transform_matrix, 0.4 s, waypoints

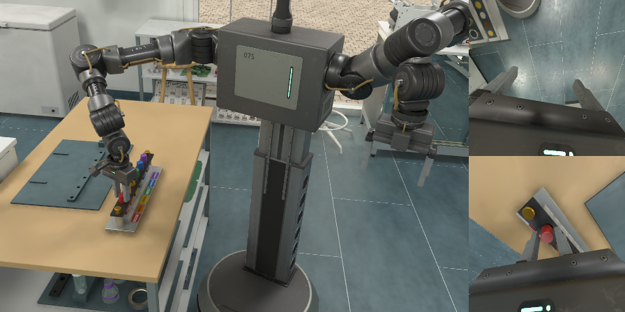R 430 -358 105, 0 0 -100, -9 -100 0, 31. L 436 436 480, 0 0 -100, 0 100 0, 110. Base. Camera 1307 474 990, -77 -37 -52, -46 89 4
right matrix: 0.996 -0.092 -0.001 0.430 -0.092 -0.996 -0.002 -0.358 0.000 0.002 -1.000 0.105; gripper: 0.031
left matrix: -1.000 0.000 0.000 0.436 0.000 1.000 -0.001 0.436 0.000 -0.001 -1.000 0.480; gripper: 0.110
base: 0.000 0.000 0.000

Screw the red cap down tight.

right matrix: 0.995 -0.099 -0.001 0.430 -0.099 -0.995 -0.002 -0.358 0.000 0.002 -1.000 0.105; gripper: 0.014
